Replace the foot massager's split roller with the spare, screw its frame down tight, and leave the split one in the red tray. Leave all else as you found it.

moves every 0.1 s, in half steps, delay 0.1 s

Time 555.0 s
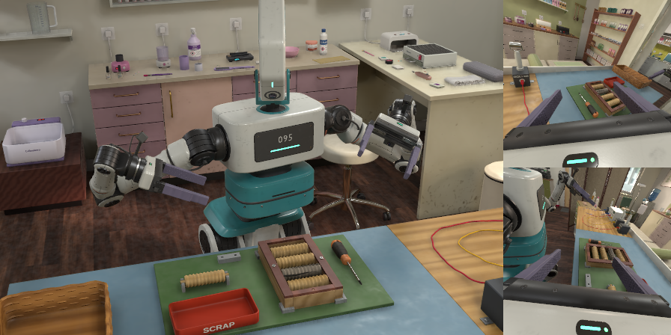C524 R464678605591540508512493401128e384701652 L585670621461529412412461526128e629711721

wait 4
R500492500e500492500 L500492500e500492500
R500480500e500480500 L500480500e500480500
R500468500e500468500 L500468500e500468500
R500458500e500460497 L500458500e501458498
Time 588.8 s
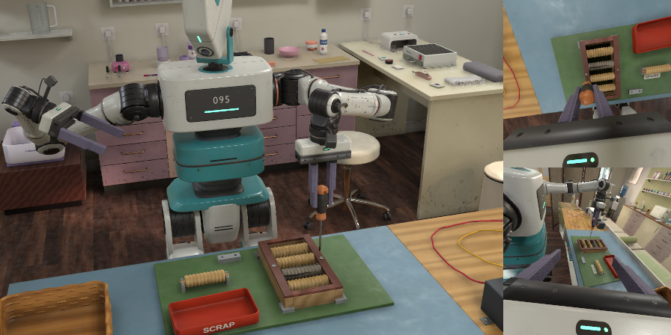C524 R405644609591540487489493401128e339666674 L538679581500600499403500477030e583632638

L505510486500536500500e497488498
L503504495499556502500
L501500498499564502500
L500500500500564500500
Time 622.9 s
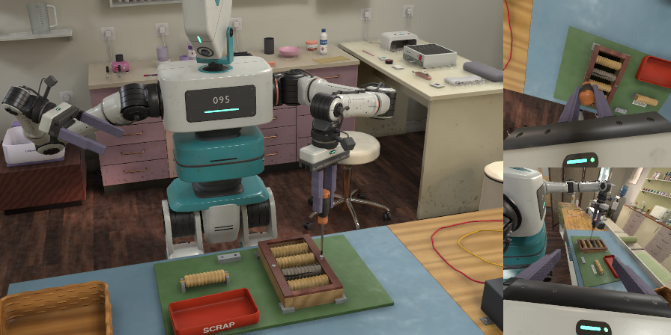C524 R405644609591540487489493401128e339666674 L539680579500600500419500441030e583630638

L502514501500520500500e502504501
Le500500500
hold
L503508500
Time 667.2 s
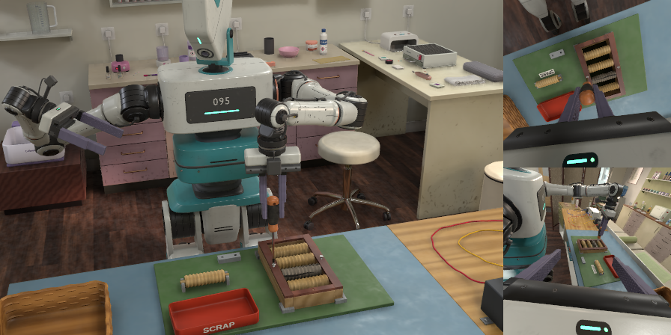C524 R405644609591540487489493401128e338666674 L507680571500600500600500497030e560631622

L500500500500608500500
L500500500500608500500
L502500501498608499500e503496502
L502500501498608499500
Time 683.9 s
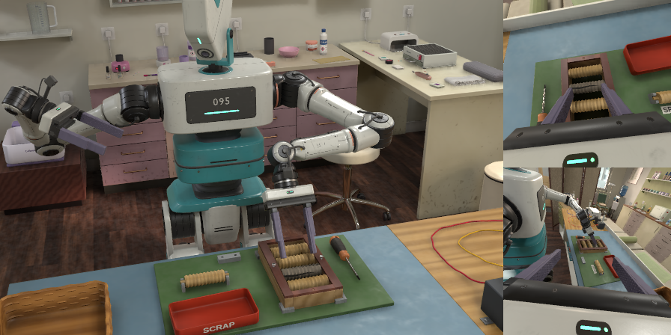C524 R405644609591540487489493401128e338666674 L524711573514582444403500476070e583652640

L500524500
L500518500
L500510500500502500521
hold
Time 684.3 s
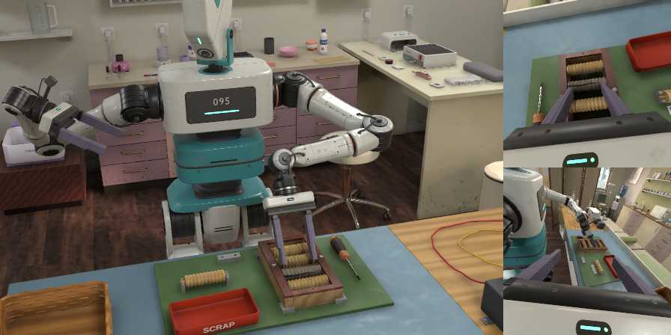C524 R405644609591540487489493401128e338666674 L524716573514582444403500476070e583654641

hold
hold
hold
hold
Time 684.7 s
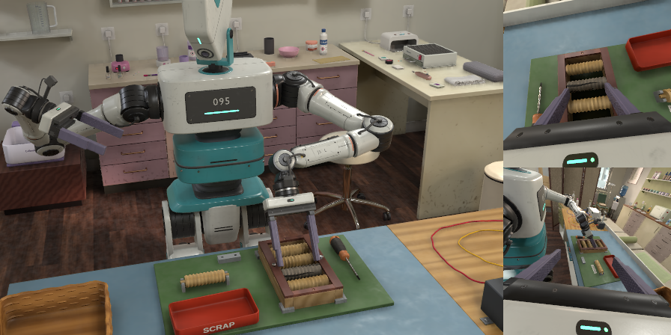C524 R405644609591540487489493401128e338666674 L524717573514582444403500476087e583655641

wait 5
L500498500
L500494500
L500490500
L500488500
L500490500
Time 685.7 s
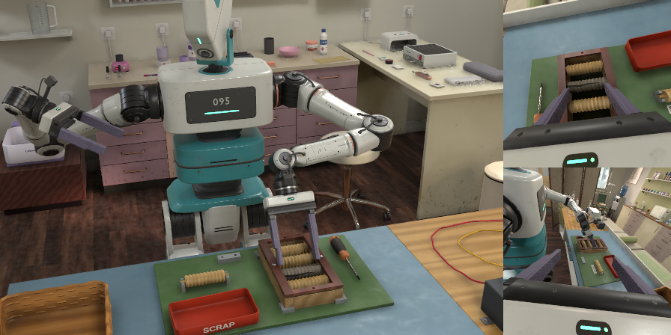C524 R405644609591540487489493401128e338666674 L524715573514582445403500476087e583654641

L500492500
hold
hold
hold
R510504497 L500494500
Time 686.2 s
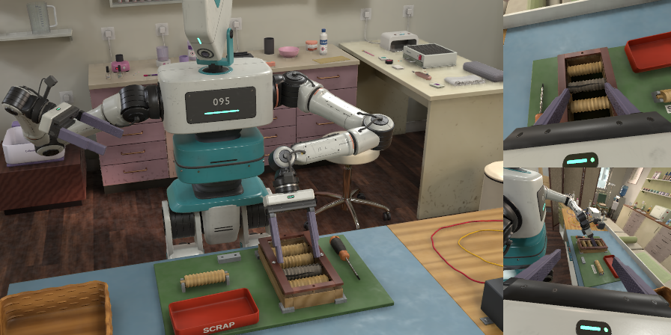C524 R405644609591540487489493401128e338666674 L524714573514582444403500476087e583653641

R516508494500498503500 L500490500
R511506495e502510484
Re508528474
Re512532472
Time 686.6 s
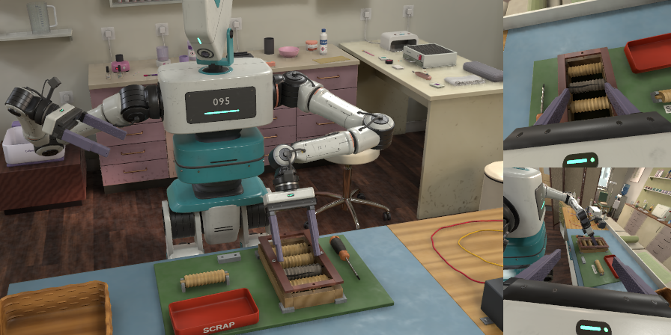C524 R408645608590541488490493401128e338667672 L524713573514582444403500476087e583653641

Re514532470
Re515532469
Re516530467
Re517528465
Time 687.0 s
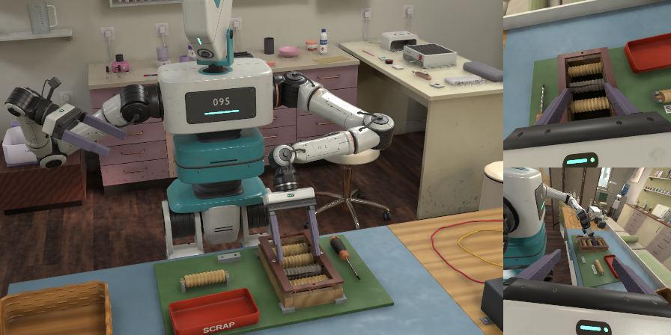C524 R408645608590541488490493401128e341674665 L524713573514582445403500476087e583653641

Re520528465
R501500498500500500460e521526463
R519512491500498503460e514516470 L503492502
R544526482501496506460 L512484504
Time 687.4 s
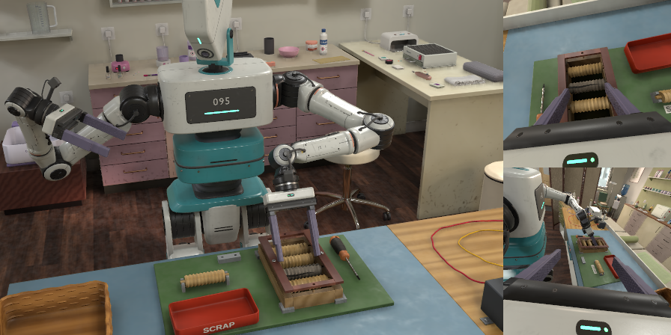C524 R408645608590541488490493401128e346680657 L524713573514582444403500476087e583653641

R566534473501494508500 L530480506
R577540467500494510460 L545484510
R583544463499494512460 L558490514
R583544463499494512460e487464464 L572494516
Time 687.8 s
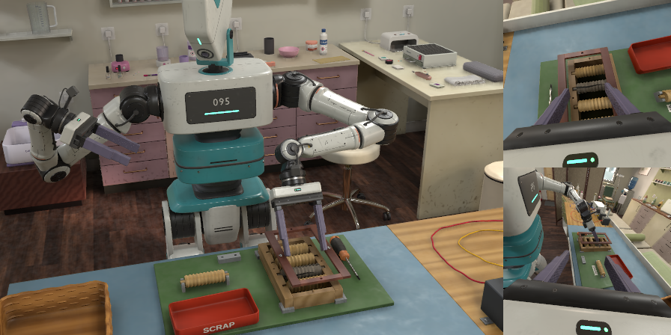C524 R421652603588547492495493400088e345678653 L530709574514582444403500476087e588650645

R579542465500494510460e486456458 L573498517
R575540467499494509480e486446458 L572500516
R569538468499496509500e493448451 L567500516
R565536467500496507500e519488435 L564498516
